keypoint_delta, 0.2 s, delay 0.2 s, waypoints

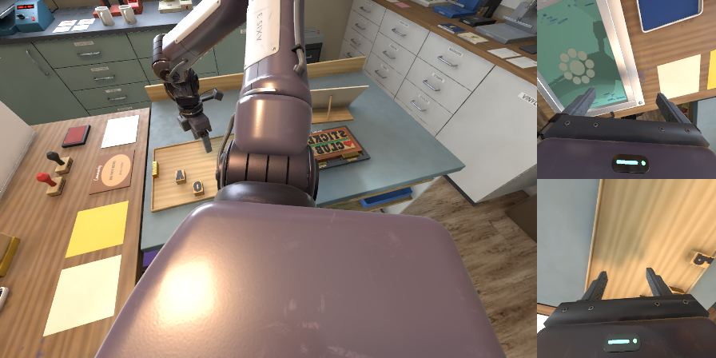R -220 494 520, 0 100 1, 63 1 -78, 70. L -457 386 -106, 0 100 0, 9 0 100, 110. Base. Head -85 53. Camera 1424, 0 80 60, 100 0 0

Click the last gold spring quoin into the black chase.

R399499454518500510481500488 L501500500500499501500500501 B499500499 E501500
